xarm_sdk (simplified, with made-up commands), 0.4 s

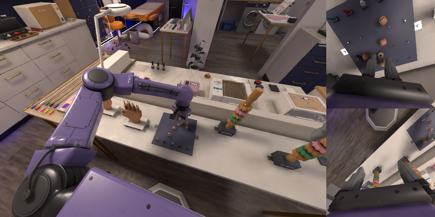R 320 -299 395, 0 0 -100, 50 87 0, 94. L 511 63 63, 0 0 -100, 46 89 0, 27. Base. Camera 123 26 618, 61 22 -76, 34 -94 0
right.set_servo_cartesian([319.7, -299.4, 394.8, 180.0, 0.1, 150.0])
right.set_gripper_position(850)
left.set_servo_cartesian([510.5, 62.8, 62.5, -179.7, 0.0, 152.5])
left.set_gripper_position(241)
base.move(0.0, 0.0, 0.0)

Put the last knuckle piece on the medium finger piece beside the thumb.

left.set_servo_cartesian([510.9, 62.7, 42.8, -179.7, 0.1, 152.4])
